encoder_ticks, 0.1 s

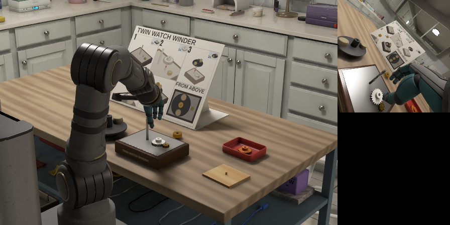R joints -77 -11 -53 126 -29 14 23, 458 168 122, 18 8 -98, 91 38 19, 32, tips 13 17 105, 20 62 105, 6 62 105. Torso joints 475. Base. Camera -614 -857 732, 69 62 -37, 67 -74 0
1178,1923,1448,3482,1718,2203,2312,32,13,17,105,20,62,105,6,62,105,475,0,0,2048

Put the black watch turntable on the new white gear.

1464,1899,1737,3542,1504,2126,2561,32,12,17,105,20,62,106,5,62,105,475,0,0,2048
